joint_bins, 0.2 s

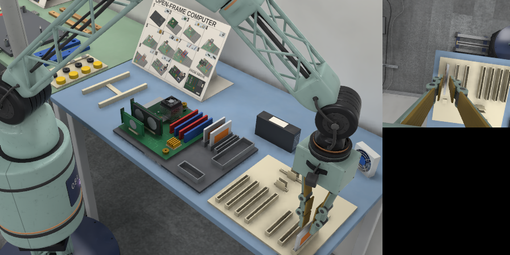R joints 21 43 89 0 48 -67, 824 -310 873, 0 0 -100, -71 71 0, 19. Torso joints 20. Base. Camera 521 -1058 1744, 0 79 -61, 100 0 1

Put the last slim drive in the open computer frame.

128 129 128 128 128 128 28 128 128 128 128
